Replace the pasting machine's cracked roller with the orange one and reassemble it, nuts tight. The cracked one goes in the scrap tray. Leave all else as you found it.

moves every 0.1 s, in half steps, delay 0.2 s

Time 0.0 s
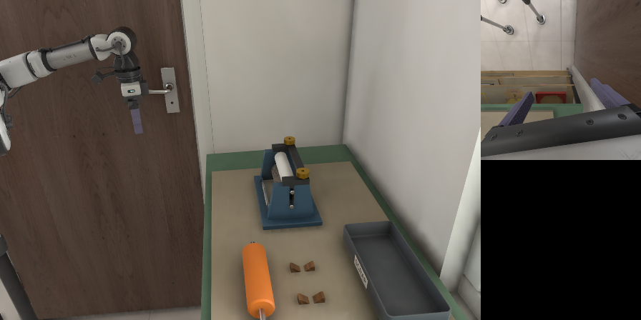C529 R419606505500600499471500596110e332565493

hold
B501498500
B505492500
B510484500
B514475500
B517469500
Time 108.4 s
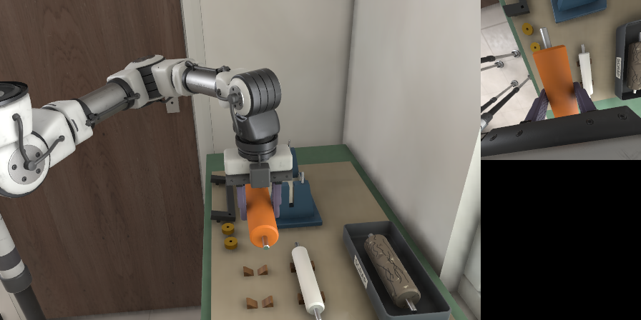C529 R503605397500600500600500507047e445560463

R529496605e463500515
R528498605e465500514
R529498605e472502511
R529498605502500499500e477498507
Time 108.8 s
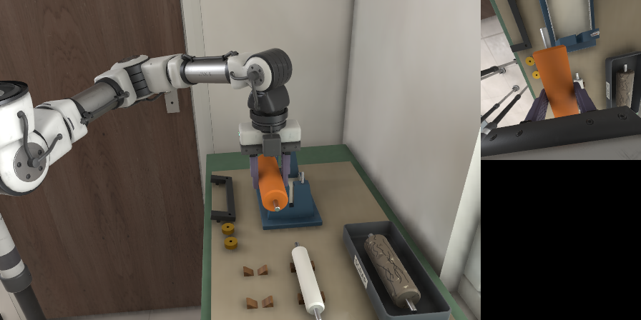C529 R509604420500600499600500507047e435560468

R529498605
R529496603
R527498599
R522512580e498500501
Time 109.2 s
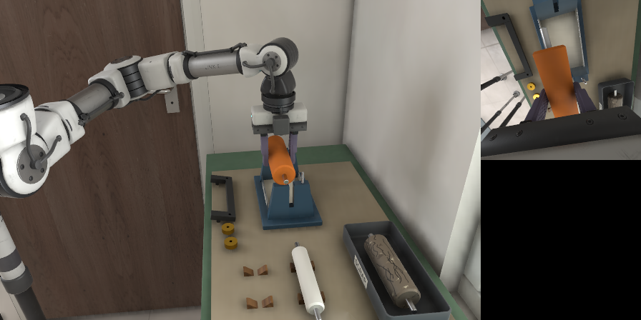C529 R515605443499600499600501507047e431561469

R516526556
R510532530
R505532511502500499500
R501520502
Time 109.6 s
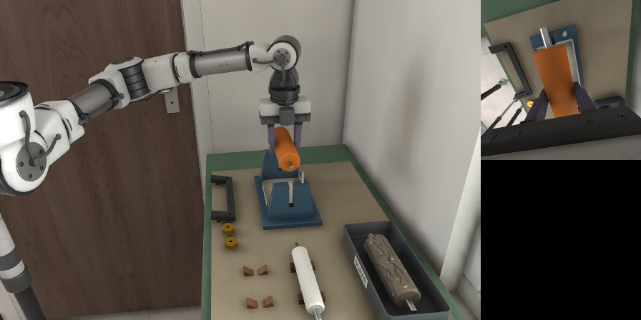C529 R519609458499600499600501507047e431562469

hold
hold
hold
hold
hold
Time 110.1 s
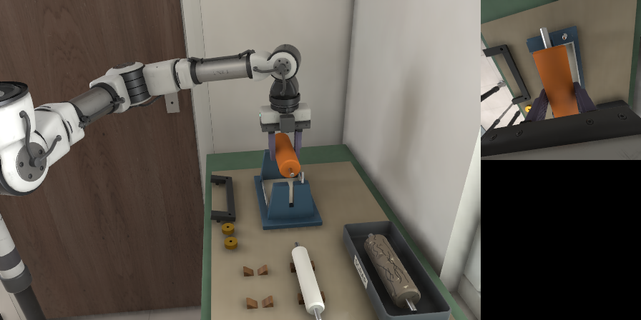C529 R519612459500600500600500507047e431565470

hold
R500506500
R500516500
R500522500
R500524500
R500526500
R500528500
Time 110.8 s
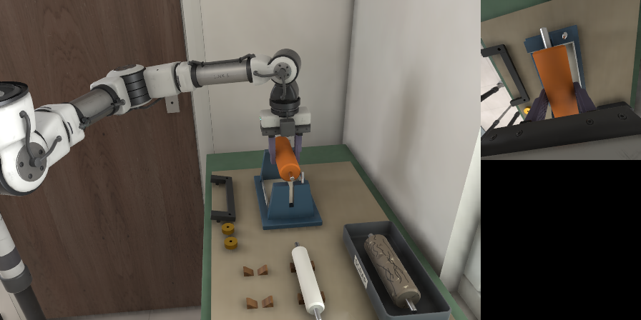C529 R519616459500600500600500507047e431566470

R500530500e500510500
R500536500e500510500
R500538500
R500536500
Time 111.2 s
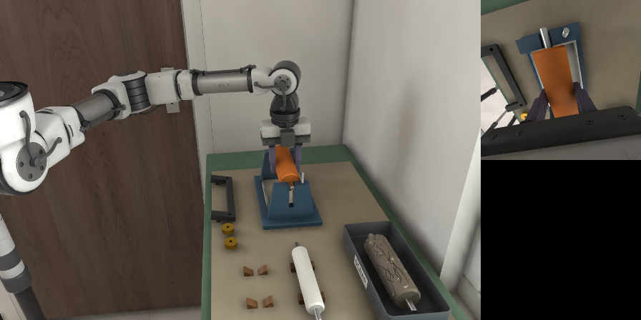C529 R520622459500600500600500507047e430570470

R500530500
R500526500
R500520500
R501514502
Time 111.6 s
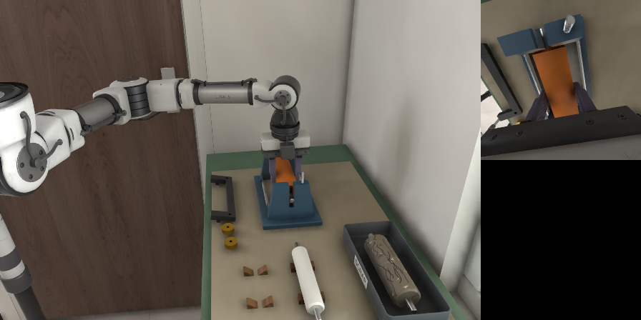C529 R520630459500600500600500507047e430573470

R500508500
hold
hold
R500500500500500500519
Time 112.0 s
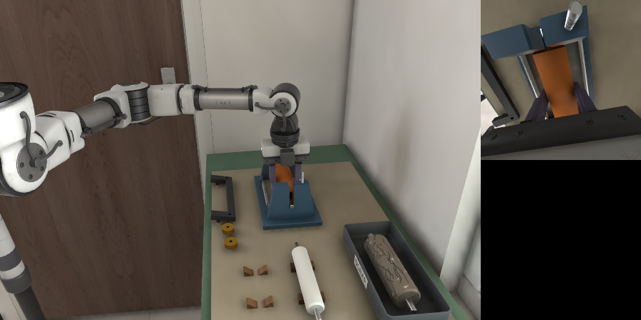C529 R520634459500600500600500507047e430576469

hold
hold
hold
hold
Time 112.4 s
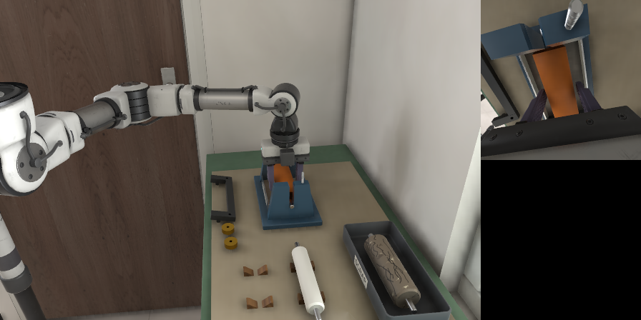C529 R520634459500600499600500507064e430576469

hold
R500490500
R500472500
R500446500e501466502
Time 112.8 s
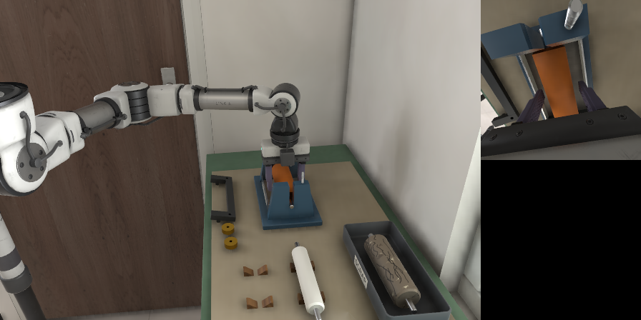C529 R520634459500600500600500507066e430576469

R500420500
R500404494500500500486
R501402480
R504418455e517454493
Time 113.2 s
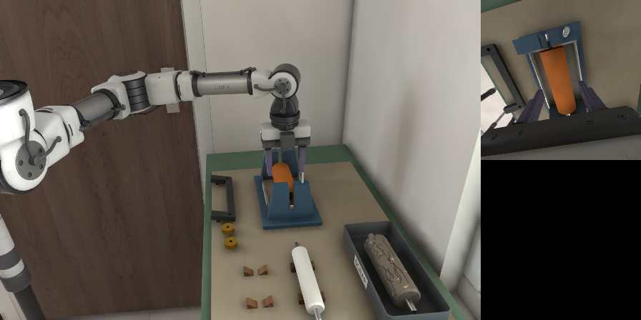C529 R520620459500600500600500507066e430570470

R503448423
R505474401
R507492394e533494486
R506500392e537496485
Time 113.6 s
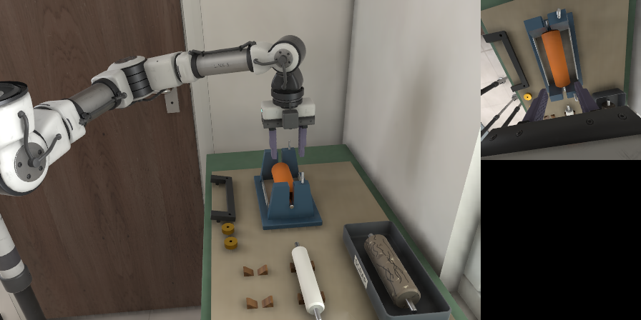C529 R520605446500600500600500507052e433561469

R503502391e542496481
R505500390e545496478
R506502392e550500473
R506500392e556494467
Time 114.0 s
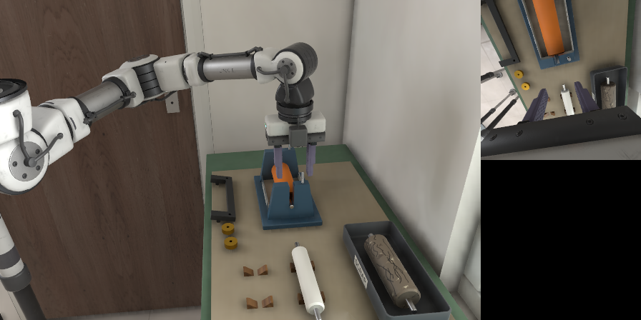C529 R521605423500600501600500507052e442560465

R506502392e557498464
R506516398e556506462
R506542409e548514465
R503568434
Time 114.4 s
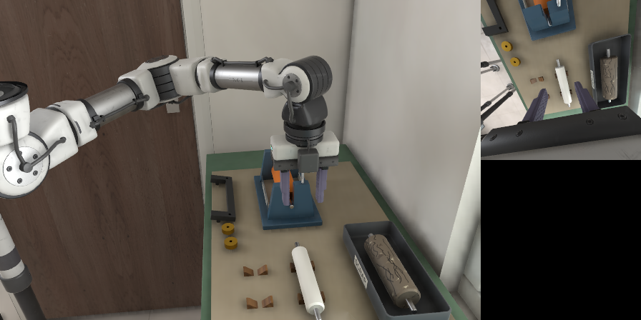C529 R523605400500600501600500507052e454559458

R500584463
R501580487
R500560496
R500534500e495514504
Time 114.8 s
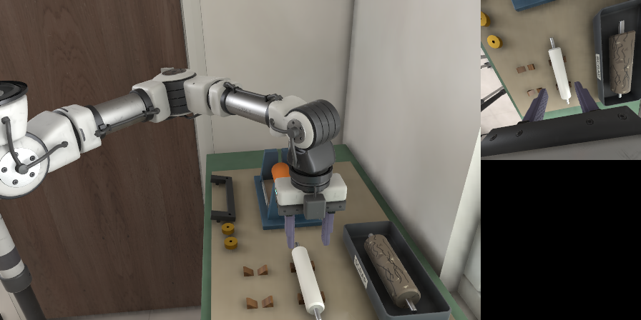C529 R524620387500600501600500507052e462565452

Re500500504
R501502502
hold
hold
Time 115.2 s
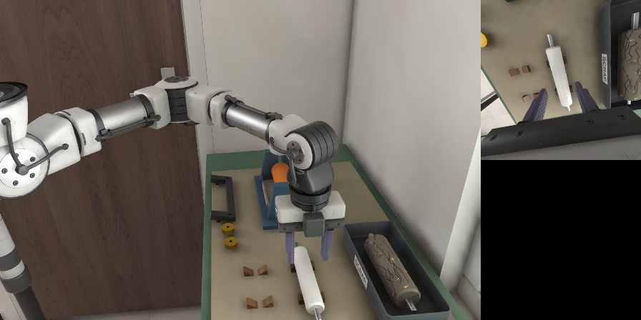C529 R524627387500600500600500507052e462569452

hold
hold
hold
R498514501
R498528501
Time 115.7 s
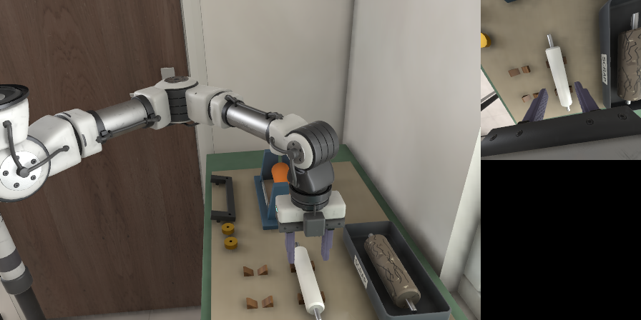C529 R524627387500600500600500507052e462569452

R498538501
R500544500
R501544502
R501538502
